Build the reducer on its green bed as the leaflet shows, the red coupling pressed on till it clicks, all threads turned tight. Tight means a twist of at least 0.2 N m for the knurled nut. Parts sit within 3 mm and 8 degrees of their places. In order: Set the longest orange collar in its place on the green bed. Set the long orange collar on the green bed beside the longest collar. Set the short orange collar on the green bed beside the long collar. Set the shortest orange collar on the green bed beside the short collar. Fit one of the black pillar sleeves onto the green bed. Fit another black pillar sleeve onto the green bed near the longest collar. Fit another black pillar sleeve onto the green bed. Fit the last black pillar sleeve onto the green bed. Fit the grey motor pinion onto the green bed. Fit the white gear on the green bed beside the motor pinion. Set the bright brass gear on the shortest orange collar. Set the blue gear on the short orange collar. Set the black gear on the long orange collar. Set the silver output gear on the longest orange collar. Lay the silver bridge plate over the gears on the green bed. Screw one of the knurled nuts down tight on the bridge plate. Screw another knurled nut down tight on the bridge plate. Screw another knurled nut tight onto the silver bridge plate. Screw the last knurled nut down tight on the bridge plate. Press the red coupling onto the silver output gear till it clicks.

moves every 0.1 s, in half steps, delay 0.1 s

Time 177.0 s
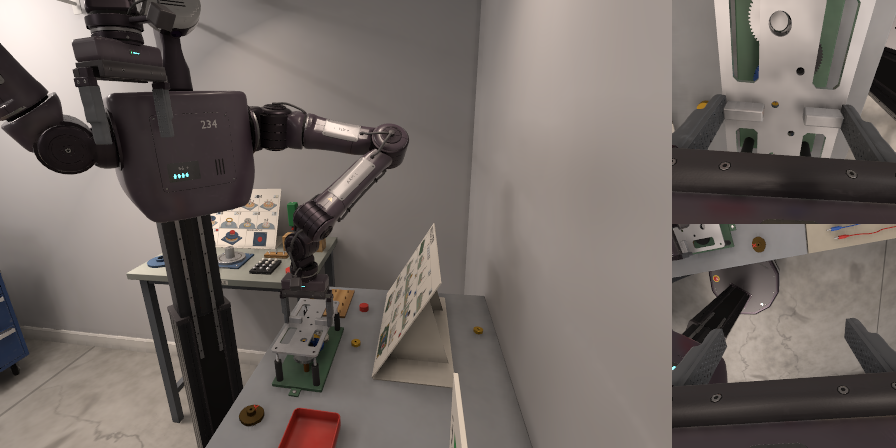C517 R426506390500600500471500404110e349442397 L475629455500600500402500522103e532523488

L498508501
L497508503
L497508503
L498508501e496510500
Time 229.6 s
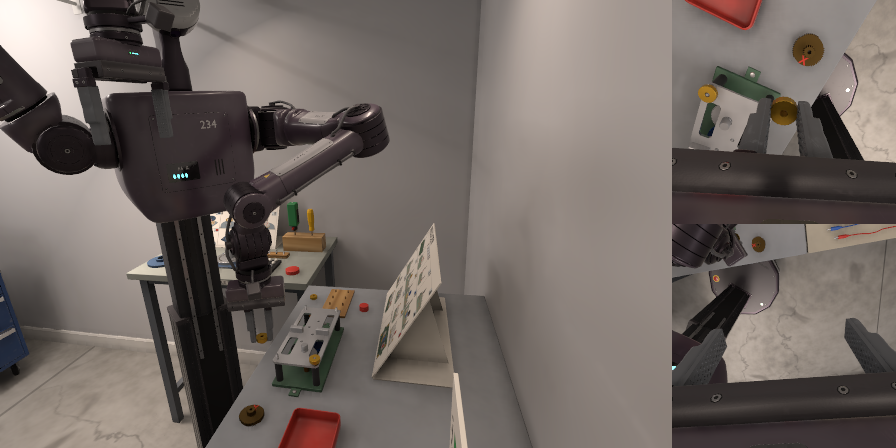C517 R425506389500600500471500404110e349443397 L455611413500600499401499487023e513509445

L412530464500494500500
L423528469500494500500
L436524474500494500500e436520465
L454520482500496500500e452514476
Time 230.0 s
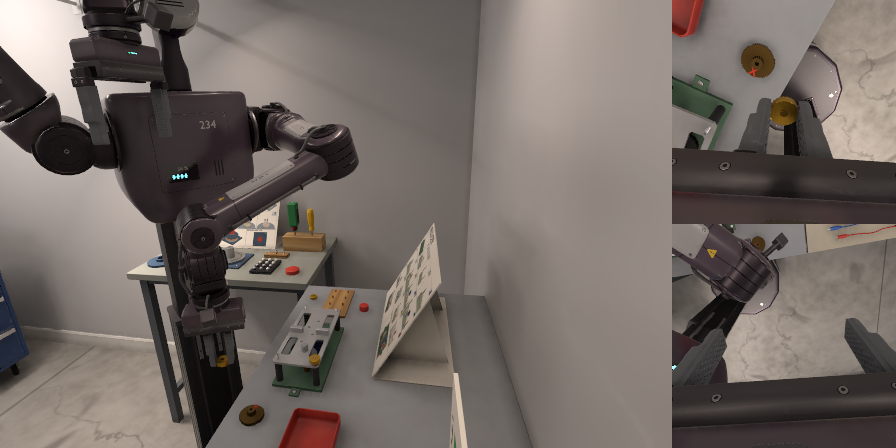C517 R425506389500600500471500404110e349443397 L434619404500600501402500481023e497518432

L470516489498496501500
L485508495498498501500
L496502501
hold
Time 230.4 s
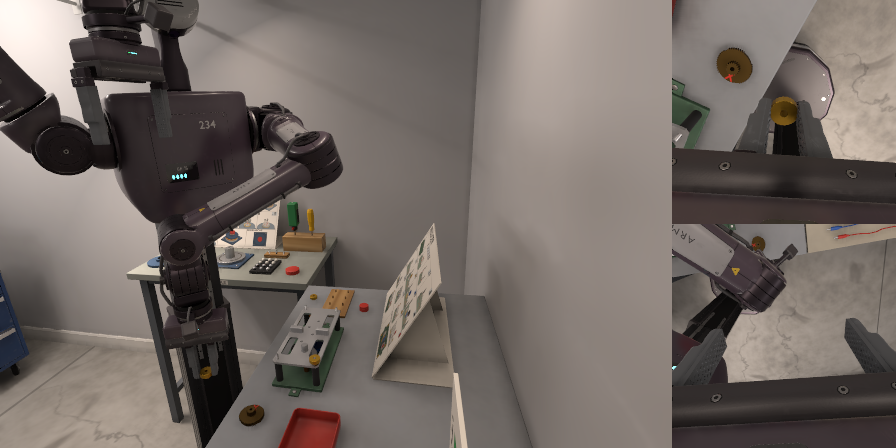C517 R425506389500600500471500404110e349443397 L428622402500600500402500479023e489521429

hold
hold
hold
L501500504
L504500505
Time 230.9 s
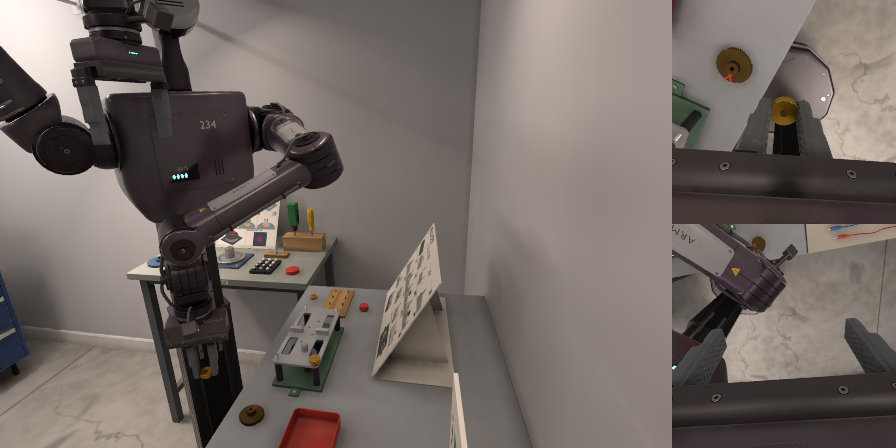C517 R425506389500600500471500404110e349443397 L428622402500600500402500479023e489521429

hold
hold
hold
hold
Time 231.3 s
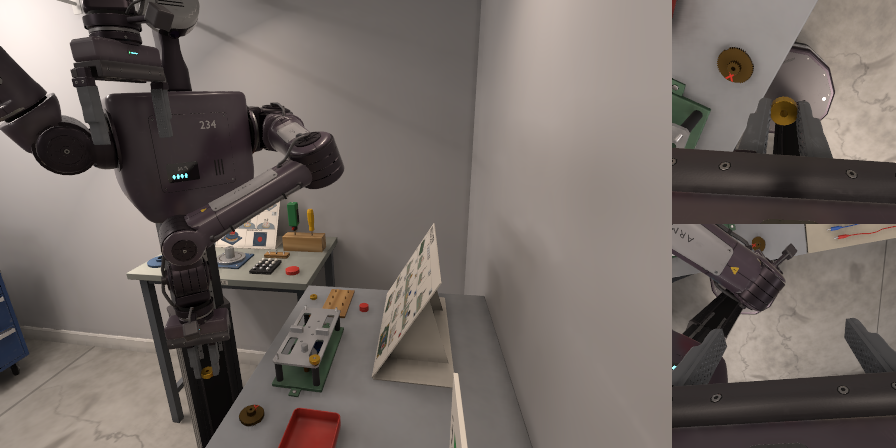C517 R425506389500600500471500404110e349443397 L429623402500600500402500479023e489521429

B500500502
B499498510
B499496521
B498493531
B497491541
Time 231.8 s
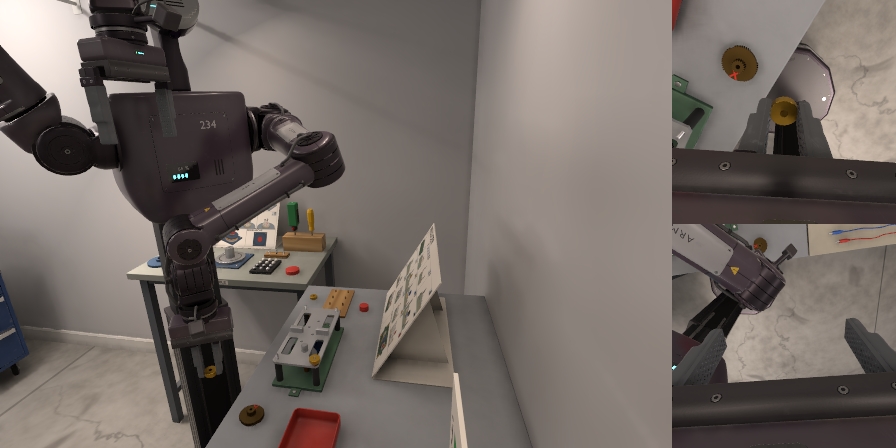C517 R428506390500600500475500403110e350443395 L431623403500600500403500475023e490521431

B497489550
B497488558
B496487564
B496486570
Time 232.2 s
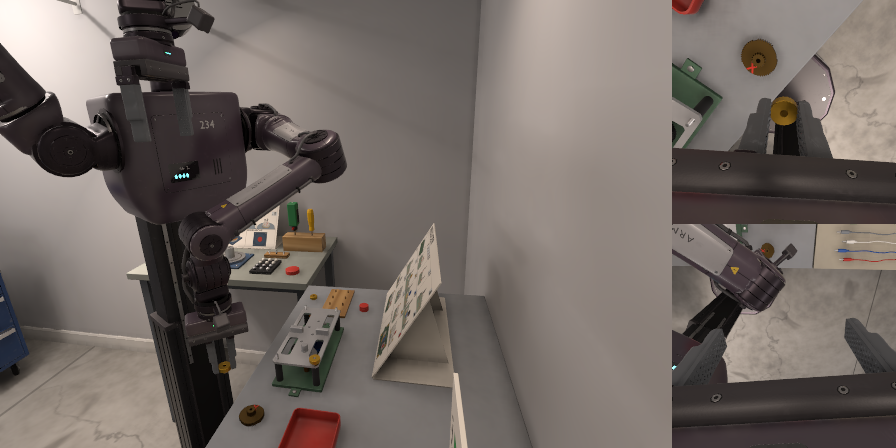C517 R437506393500600500491500400110e359443386 L437623406500600500408500460023e491521443

B496485574
B496484576
B495484578
B495484577
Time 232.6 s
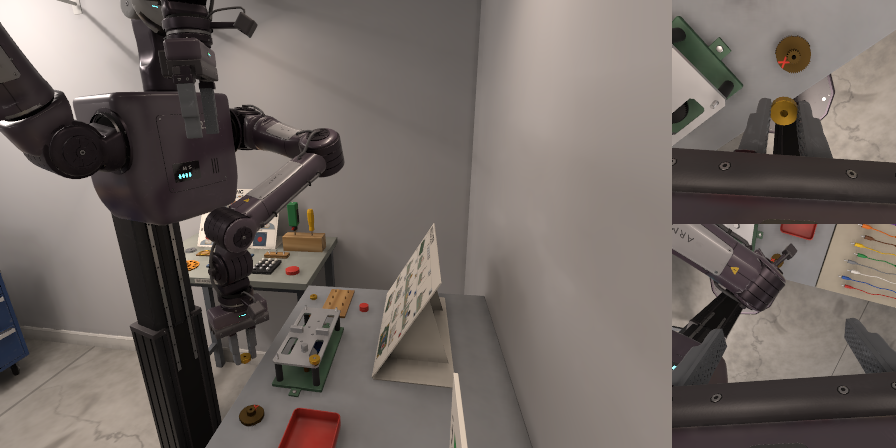C517 R449506400500600500514500401110e374443376 L446623413500600500420500440023e490521461

B496484576
B496484572
B496486568
B496488561
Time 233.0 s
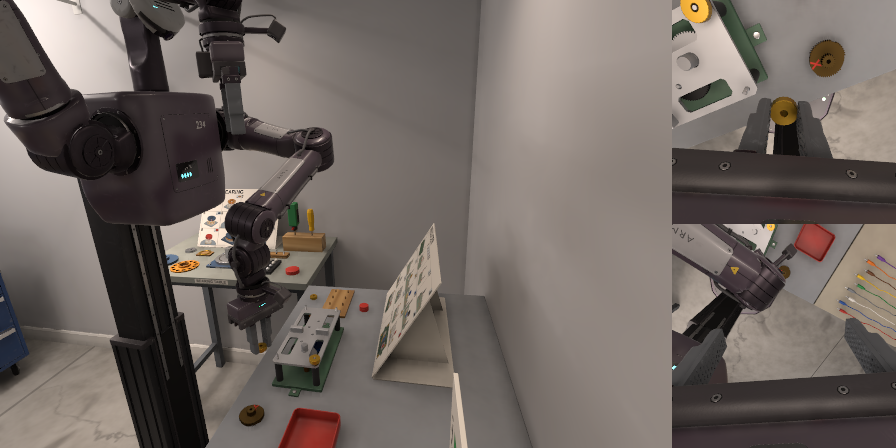C517 R458506410500600500536500407110e391443369 L453623422500600500436500423023e485521478

B497489554
B497490545
B498492536
B498495526
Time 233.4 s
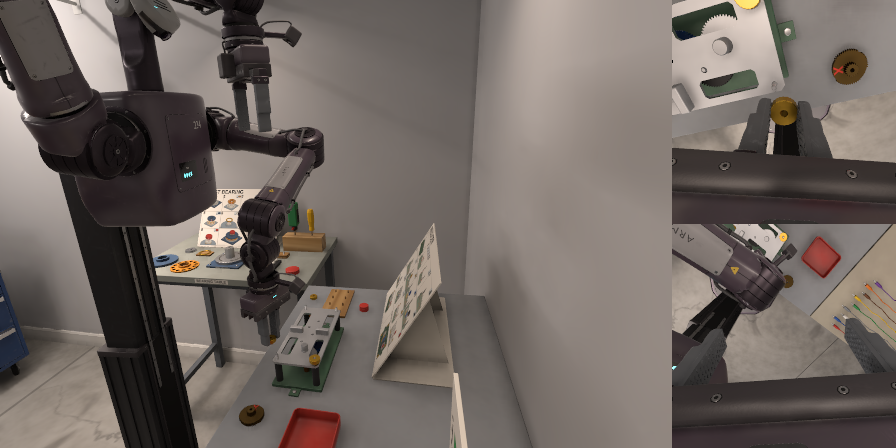C517 R463506417500600500549500413110e405443366 L456623428500600500448500415023e478521490

B499497516
hold
hold
hold
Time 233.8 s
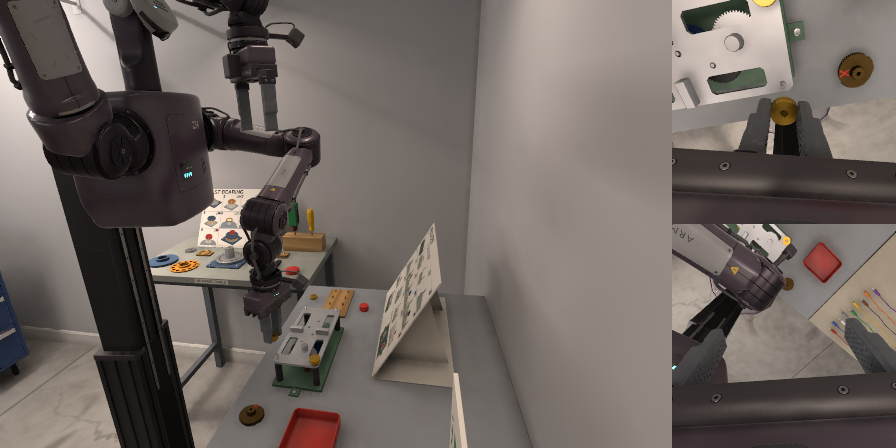C517 R465506419500600500554500416110e410443366 L457623430500600500452500412023e476521494

hold
L502514499e496520501
L506528498e493538503
L504530500500498500500e492534501
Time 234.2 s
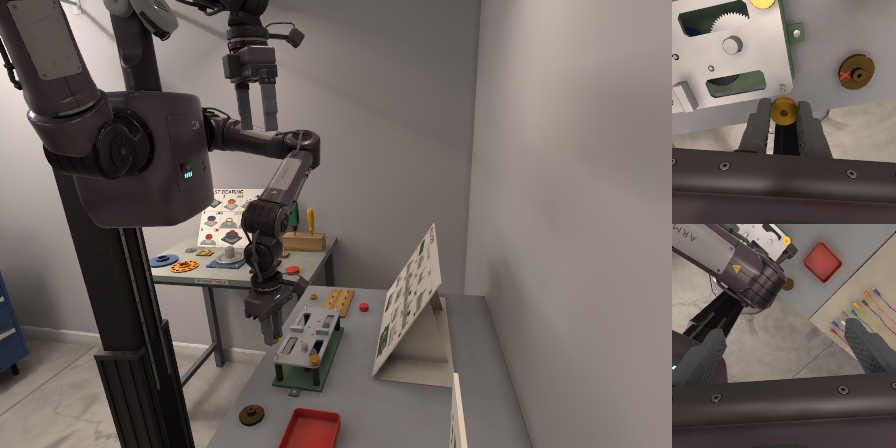C517 R465506419500600500554500416110e409443366 L458625430500600500452500412023e476523494

L501522502
L499512503
hold
hold
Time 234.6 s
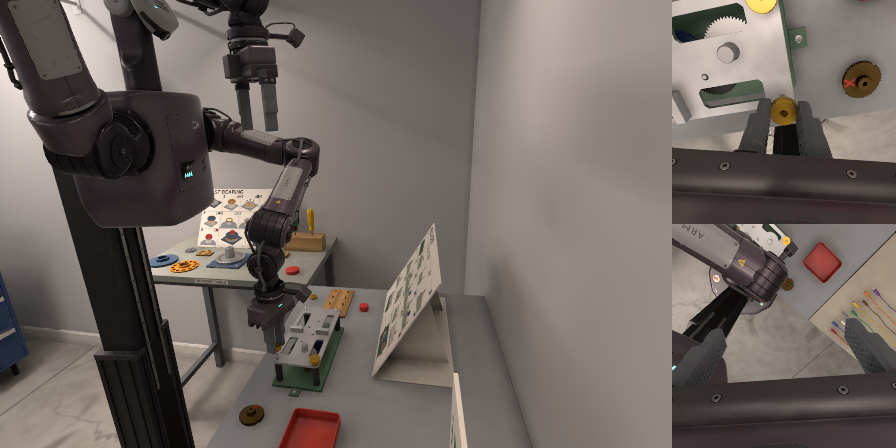C517 R465506419500600500554500416110e409443366 L458629430500600500453500412023e474528494

hold
L497500503
L497506503
L497510503
L499510503
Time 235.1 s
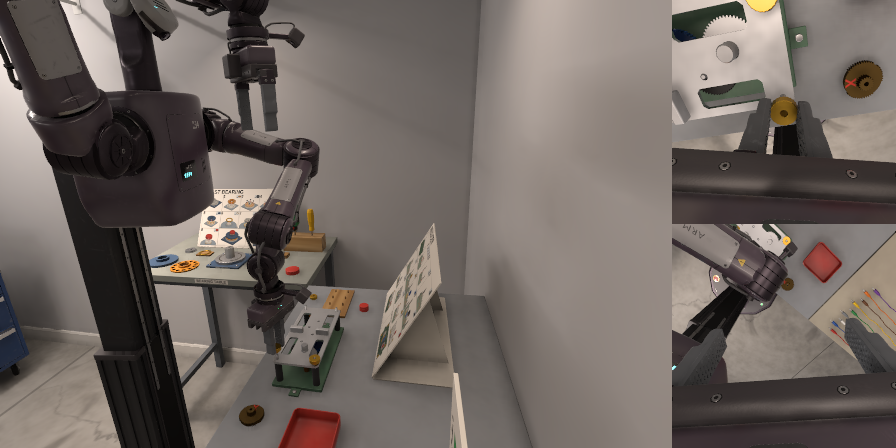C517 R465506419500600500554500416110e409443366 L458630430500600500453500412023e474528494

L499510503
L499510503
L499506503e497514503
L497502503
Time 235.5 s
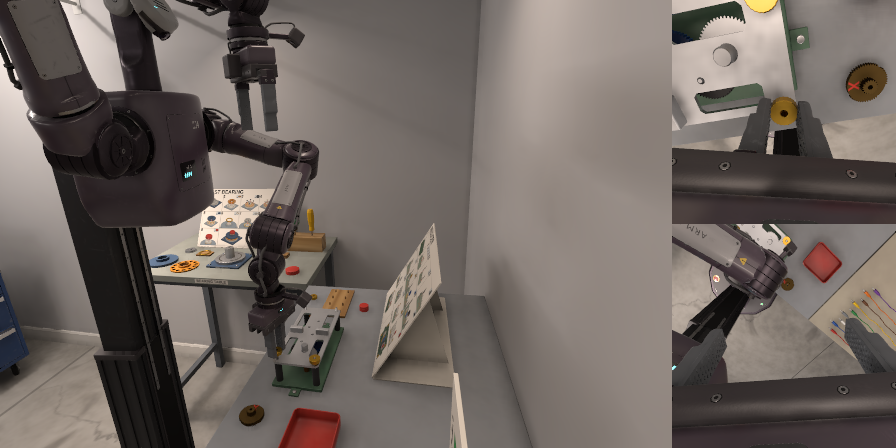C517 R465506419500600500554500416110e409443366 L458633430500600500453500412023e474530494

hold
hold
hold
L498502501500500500505
L498506501500502500500
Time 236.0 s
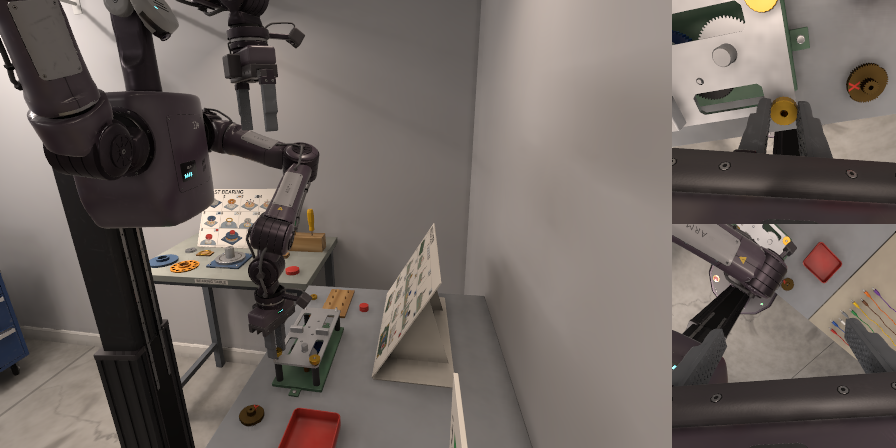C517 R465506419500600500554500416110e409443366 L458633430500600500453500412023e473531495

L497506503500512500500
L497504503500524500500
L497500503500546500500
L497500503500568500500
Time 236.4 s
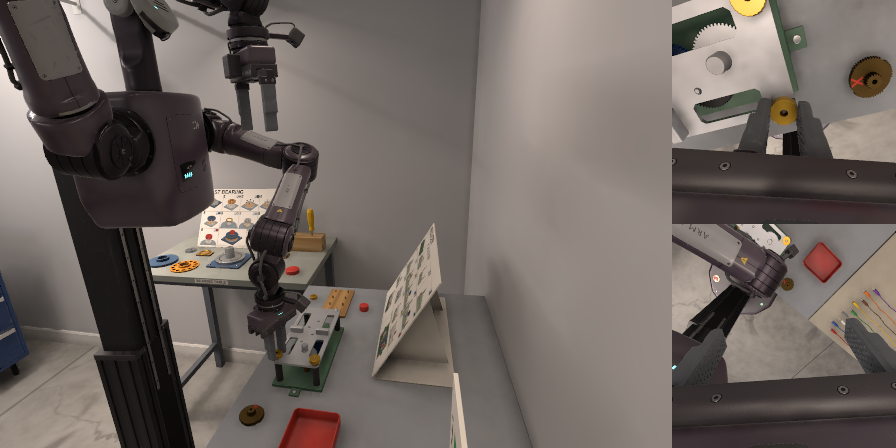C517 R465506419500600500554500416110e409443366 L458634430500600500441500419023e473531494

L497500503500588500500e502484488
L497500503500602500500e500494496
L497500503500608500500e499500498
L497500503501608502500e499500498
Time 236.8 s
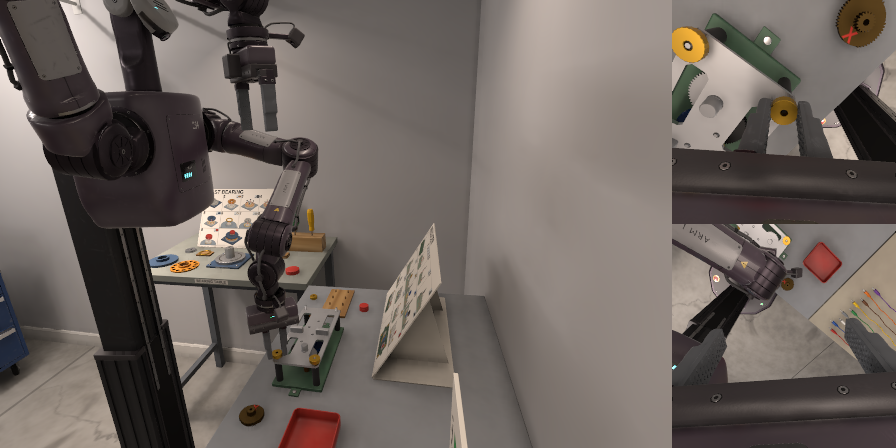C517 R465506419500600500554500416110e409443366 L458634430500600500403500476023e474528492

L497500503501608502500e499500498
L496500501500610500500e500494494
L496500501500610500500e500494494
L496500501501610502500e499504503
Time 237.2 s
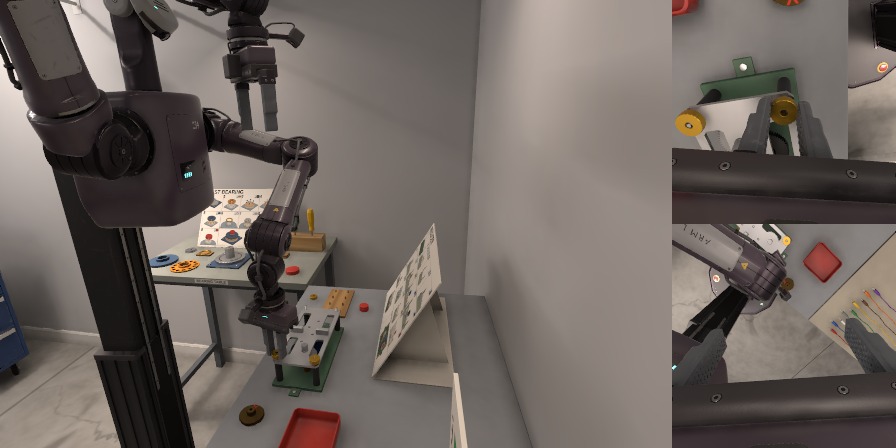C517 R465506419500600500554500416110e409443366 L458634430501600500417500556023e474527491

L496500501501610502500e499506503
L496500501501610502500e500500500
L496500501501610502500e500500500
L496500501500610500500e500504504
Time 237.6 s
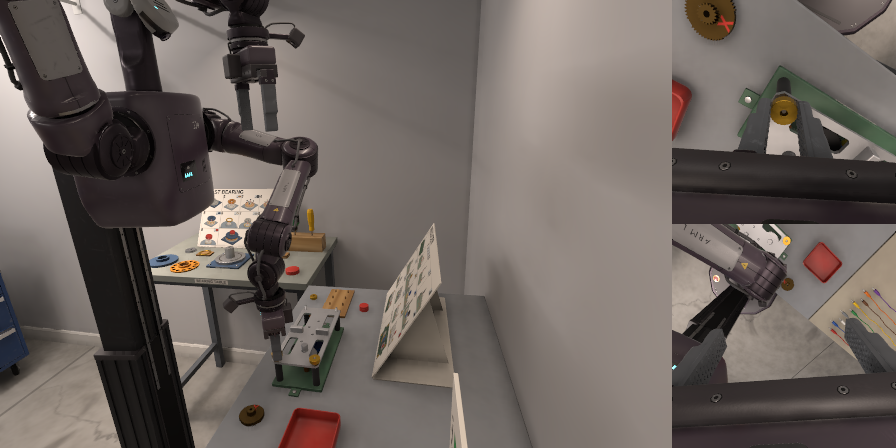C517 R465506420500600500554500416110e409443366 L458634430500600500486500599023e474527492

L496500501500610500500e499504503
L496500501501608502500e499498498
L496500501501608502500e499500498
L496500501501610502500e500502500
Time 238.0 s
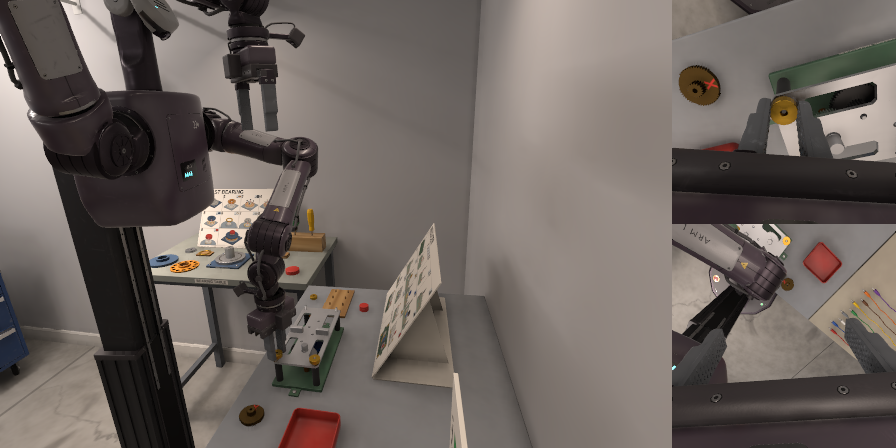C517 R465506420500600500554500416110e409443366 L458634430500600500555500583023e474528492

L496500501498610501500e501502502
L496500501498610501500e500500500
L496500501501610502500e500500500
L496500501501610502500e499504503
